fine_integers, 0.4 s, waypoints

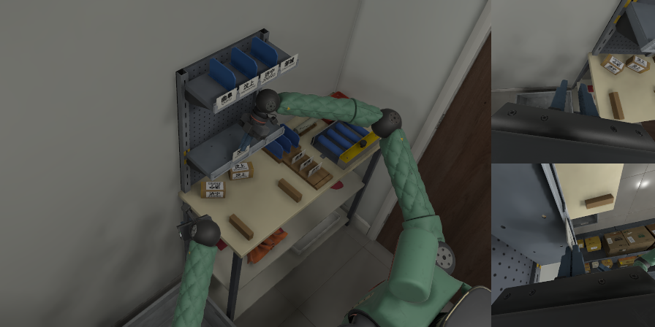R 825 26 320, 1 50 -87, -100 0 -1, 1. L 732 368 248, 68 -18 -71, -26 -97 0, 22. Base. Camera 9 919 1656, 43 -48 -76, -68 -73 8
82484,2602,31972,-19209,19214,5021,55,73157,36840,24788,27877,-3634,11571,2238,0,0,0

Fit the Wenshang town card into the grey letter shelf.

82447,2528,29611,-19196,19208,5028,0,73166,36820,24798,27880,-3637,11568,2238,-1,1,0
